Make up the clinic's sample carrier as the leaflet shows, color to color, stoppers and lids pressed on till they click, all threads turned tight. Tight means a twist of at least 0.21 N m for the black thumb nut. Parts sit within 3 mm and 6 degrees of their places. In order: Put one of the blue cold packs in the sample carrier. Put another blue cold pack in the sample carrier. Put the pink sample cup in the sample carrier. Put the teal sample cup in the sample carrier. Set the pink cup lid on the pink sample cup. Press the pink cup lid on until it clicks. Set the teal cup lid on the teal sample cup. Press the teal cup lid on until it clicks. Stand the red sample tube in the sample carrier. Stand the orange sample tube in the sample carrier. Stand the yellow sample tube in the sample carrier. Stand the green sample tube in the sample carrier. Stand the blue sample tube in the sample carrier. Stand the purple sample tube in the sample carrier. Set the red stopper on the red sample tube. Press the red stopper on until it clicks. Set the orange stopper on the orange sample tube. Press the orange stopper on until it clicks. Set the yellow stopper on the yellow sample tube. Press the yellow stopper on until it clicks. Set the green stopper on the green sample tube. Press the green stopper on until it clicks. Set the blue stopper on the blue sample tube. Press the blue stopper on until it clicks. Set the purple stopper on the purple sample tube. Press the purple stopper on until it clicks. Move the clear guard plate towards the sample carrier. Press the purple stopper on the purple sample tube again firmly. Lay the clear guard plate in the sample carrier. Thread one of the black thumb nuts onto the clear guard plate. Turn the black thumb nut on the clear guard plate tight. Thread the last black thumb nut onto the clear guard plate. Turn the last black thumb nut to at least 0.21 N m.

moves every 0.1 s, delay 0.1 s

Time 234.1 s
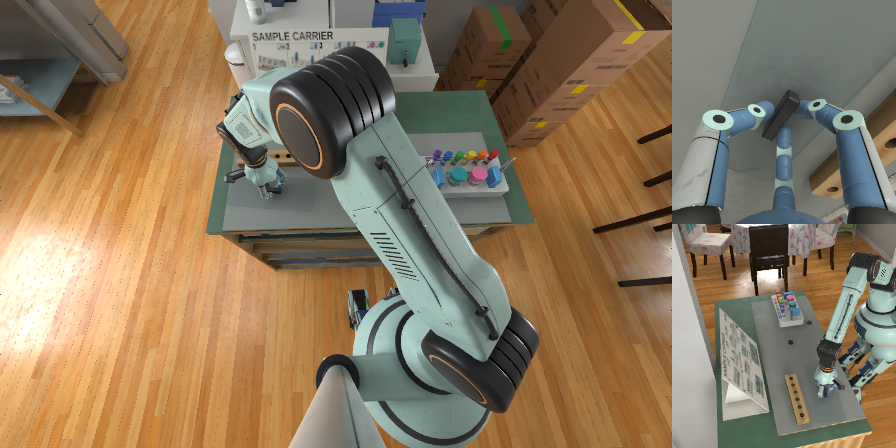C569 R447661341500600500508500600019t500482648i515509647m485509648e499546296

Rt500508495i491494494m509494493
Rt500513492i487491490m515490489
Rt500514493i488491492
Rt500515493i491491494m510490494
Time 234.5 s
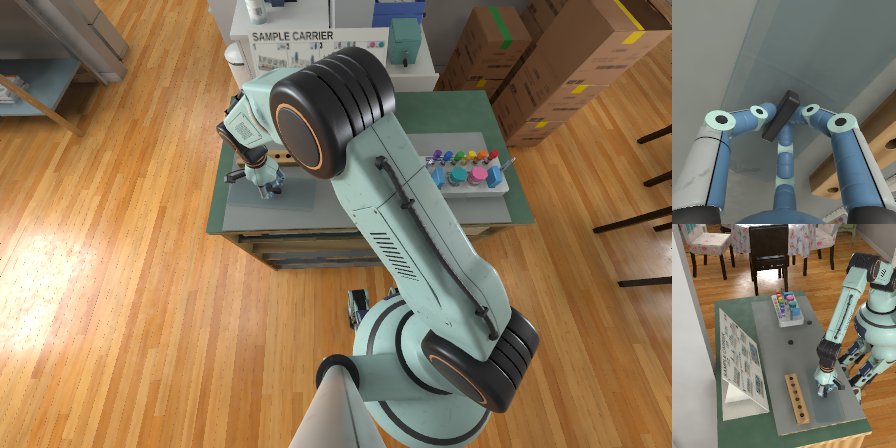C569 R447661341500600500508500600010t500483646i508508643m493508643e499546296

Rt500515493i494491496m505490496
Ri495490496
Rm505489496
R500498500
R500492500
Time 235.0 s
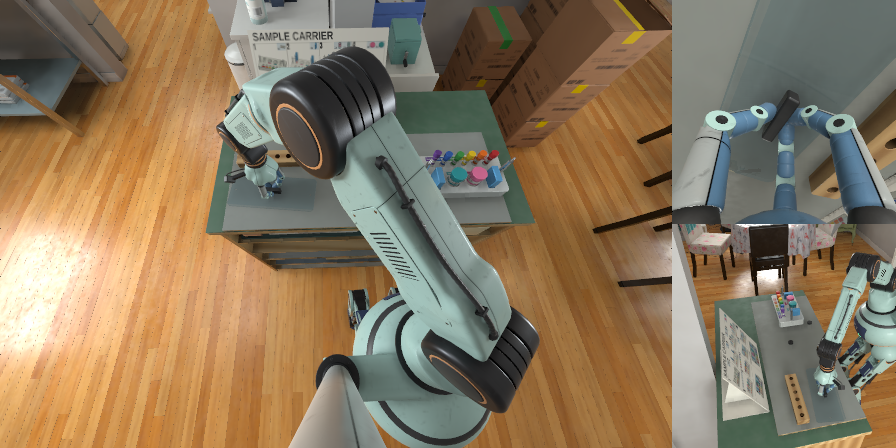C569 R447661342500600500508500600009t500482646i508507644m493507644e499546296

R501486500i496489495m504489495
R502480500
R504474500m503489495
R513465501500499500500
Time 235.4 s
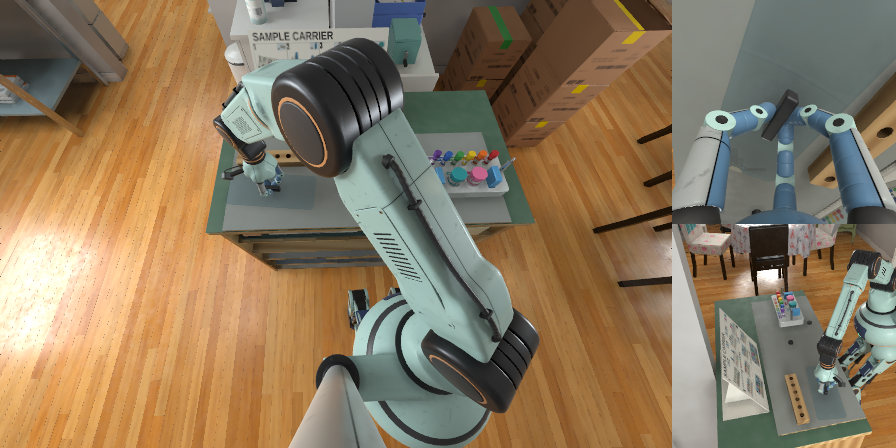C569 R447654342500600500508500600009t500482647i508506644m493506644e502541294

R524459502t500516492i497490496m502489496
R534462503
R541469504500499500500i498489496m501488496
R545476504
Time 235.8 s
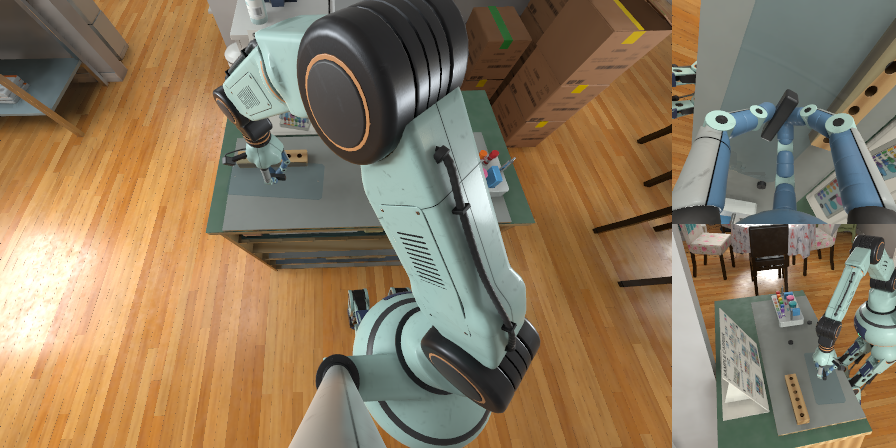C569 R459638343499600501507499600009t500482647i508506644m493506644e513529289

R548481504499499499500
R549486504499499499500t500517491i499489497m500489497
R551489504
R552491504500499499500
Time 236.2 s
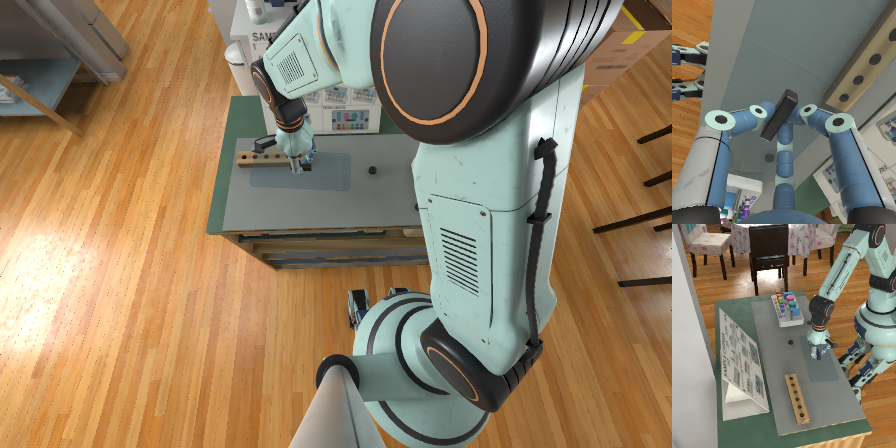C569 R480631344499600501506499600010t500481647i509506644m493506644e526520285

R552493505
R551495505499499499500
R551496504
R552497504500499500500
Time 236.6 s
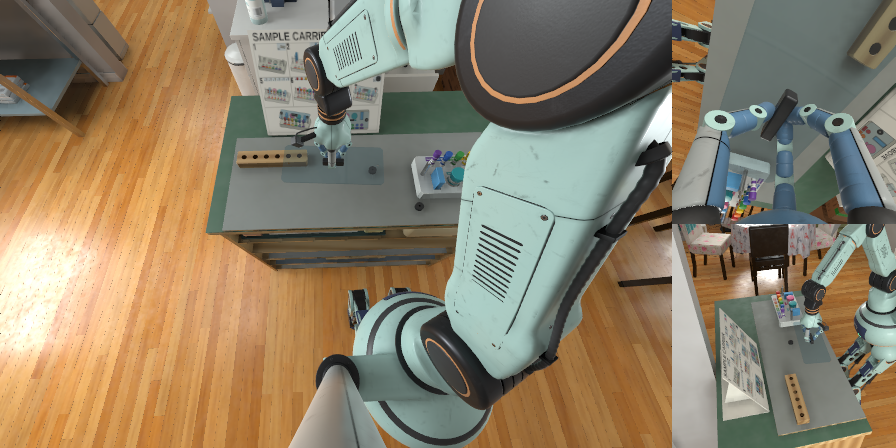C569 R503628346500600500504500600010t500481647i509505644m492506644e537515282

R551499504
R551499505500499499500
R552499505
R551500504500499499500t500518490m500489497
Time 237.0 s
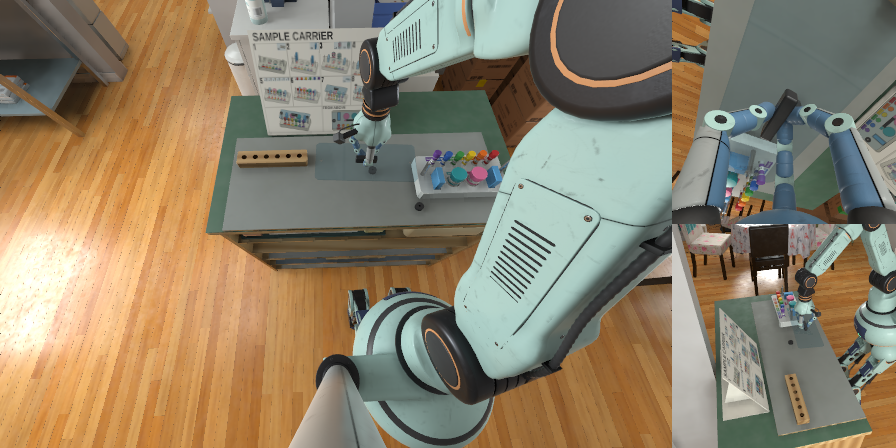C569 R526628348499600501502499600010t500481647i509505644m492506644e545513280

R551500504
R551499504500499499500
R551499505
R551499505500499499500
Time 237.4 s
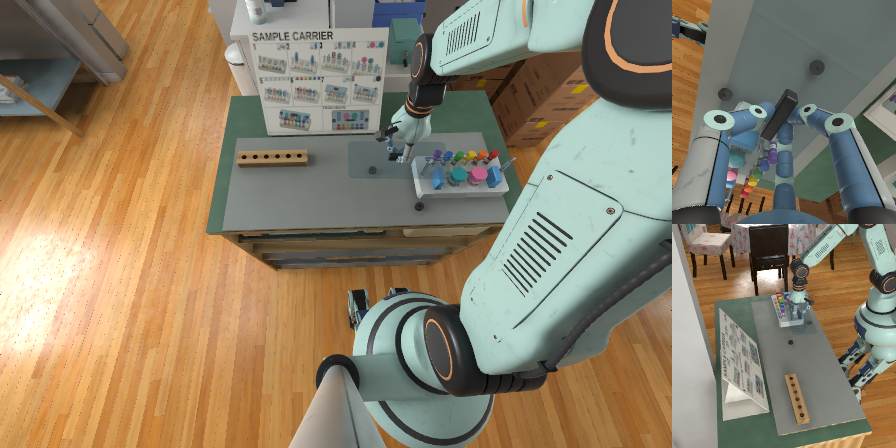C569 R549628350499600501501499600010t500481646i509505644m492505644e552513281

R552500505
R552500504499499499500
R551500504
R552499505500499499500
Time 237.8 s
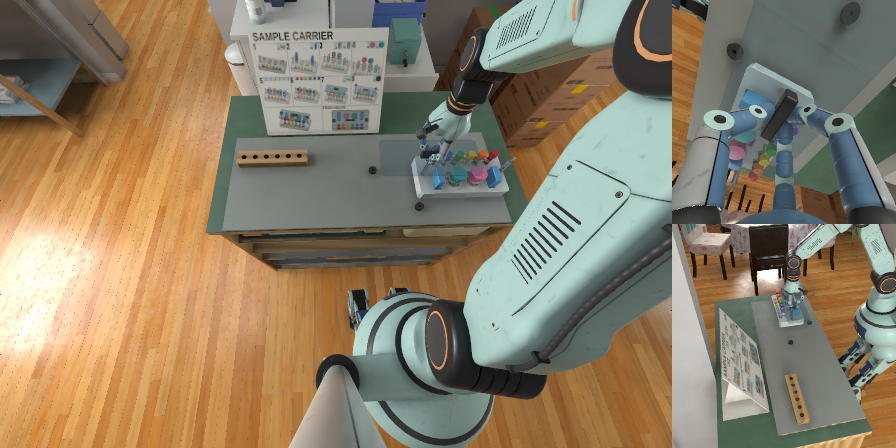C569 R572628352499600500500500600010t500481646i509505644m492505644e559515283

R551499504
R547500504500499500500
R542502504
R530504503500499499500
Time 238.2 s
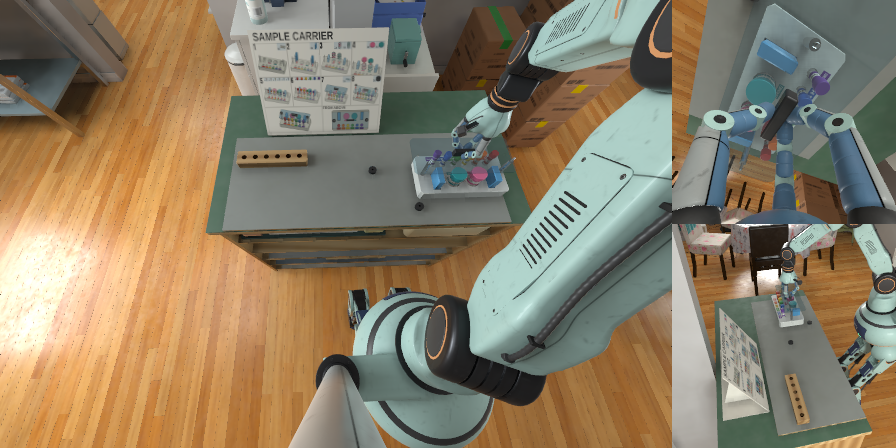C569 R594628354499600500498500600010t500481646i509505644m492505644e567518287

R520506502
R510503501
hold
hold
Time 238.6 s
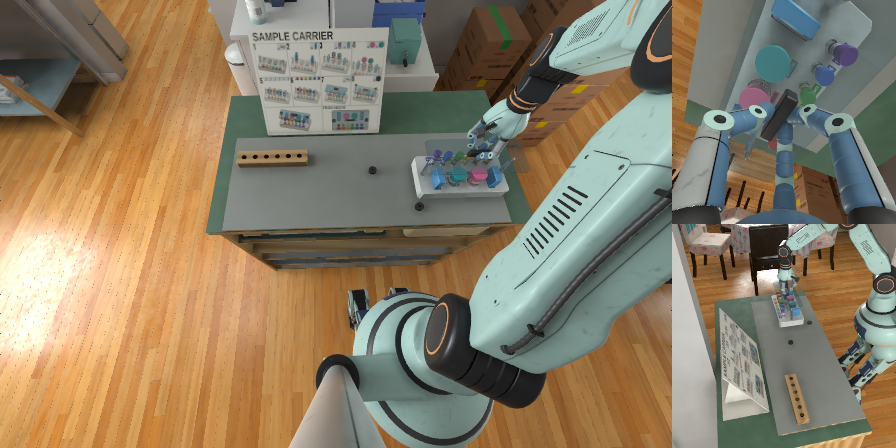C569 R601630354500600500497500600010t500481646i509505644m492505644e570520289

hold
R498489499
R493477498
R479470495
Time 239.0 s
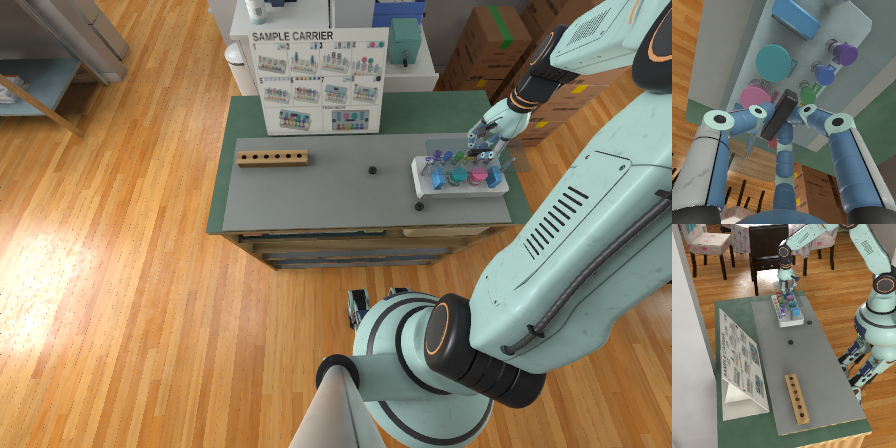C569 R601626354500600500497500600010t500481646i509505644m492505644e568518286

R465471492
R455480490
R450489489
R448496488
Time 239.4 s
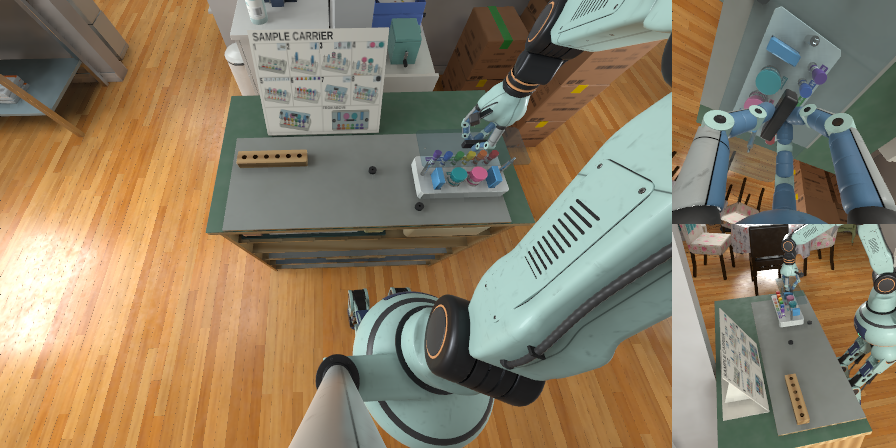C569 R584616351500600501497499600010t500481646i509505644m492505644e560511277

R448501488
R448504488
R448506488
R448509488
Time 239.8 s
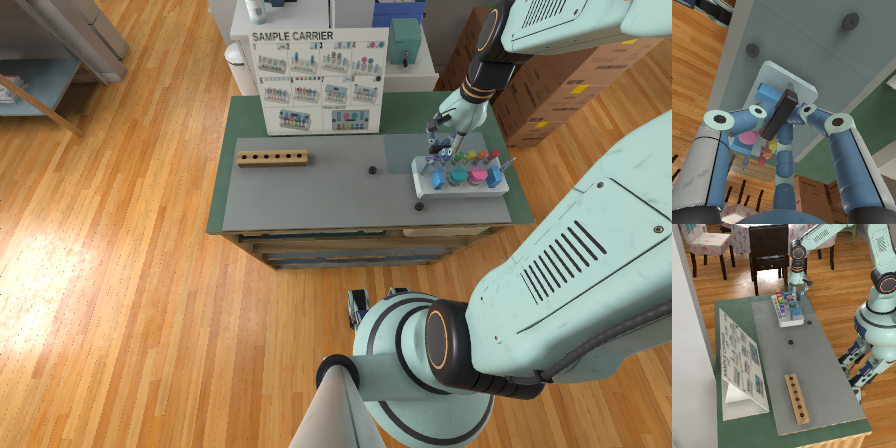C569 R562617345501600500497500600010t500481646i509505644m492505644e553508271

R449512488
R450516489
R452521490
R455528490500499501500
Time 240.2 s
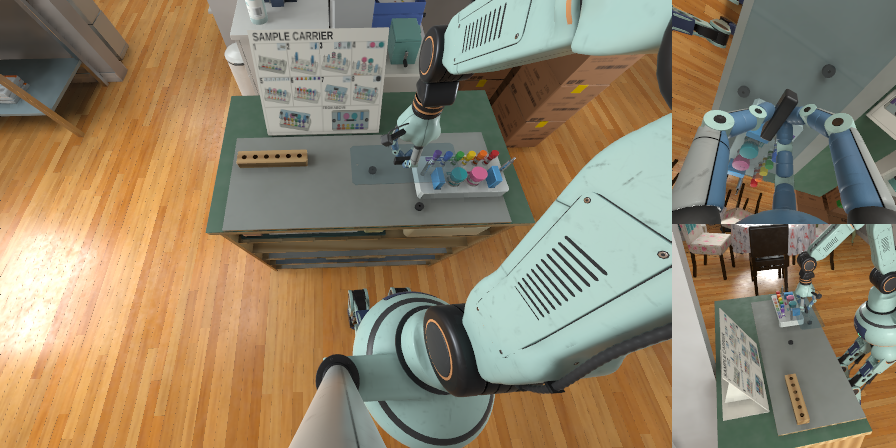C569 R539623340501600500497500600010t500481646i509505644m492505644e548509272

R459533490
R466539492
R473544494
R482544496
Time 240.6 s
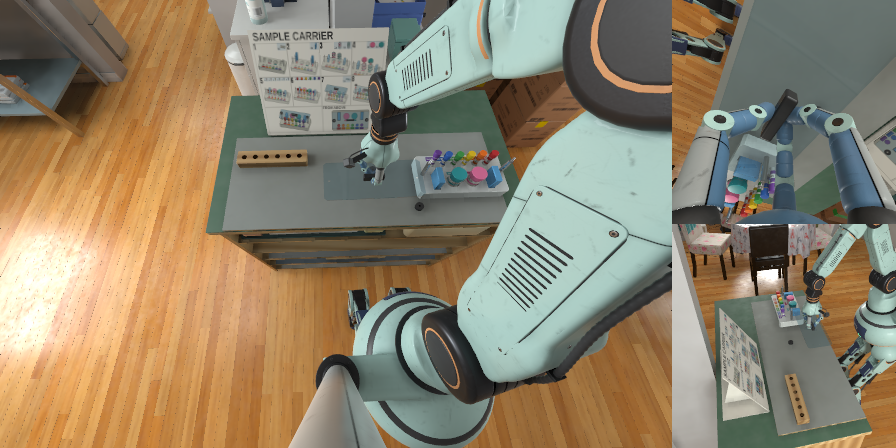C569 R523639336501600500497500600010t500481646i509505644m492505644e541514282

R489541497
R494533498
R497524499
R500512499
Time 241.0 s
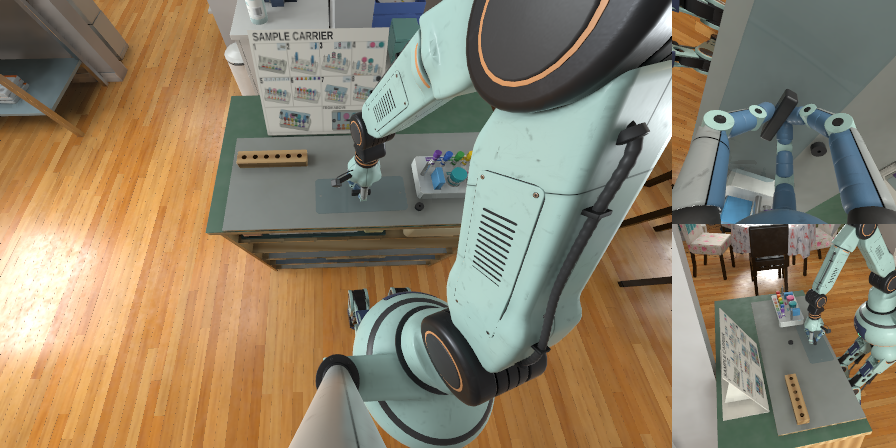C569 R518655335500600500497500600010t500481646i509505644m492505644e536521291

hold
R500500500
R500500500
R500500500
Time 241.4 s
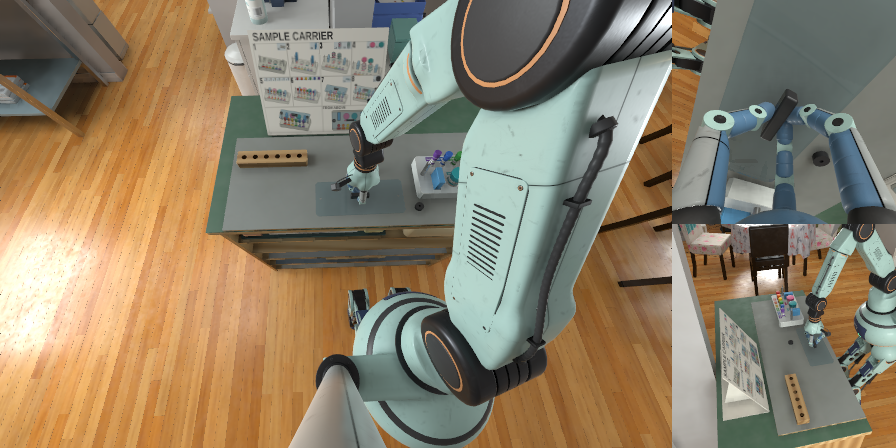C569 R518657335500600500497500600010t500481646i509505644m492505644e536522292

R500501500
R500503500
R500504500
R500504500
